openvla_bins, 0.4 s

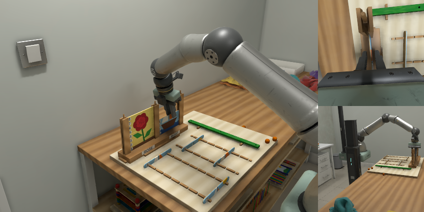R 52 33 1108, 21 79 57, 73 26 -63, 20. Base. Camera 593, -2 -92 -40

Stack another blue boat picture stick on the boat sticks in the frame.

129 115 121 128 128 128 46 128 128 128
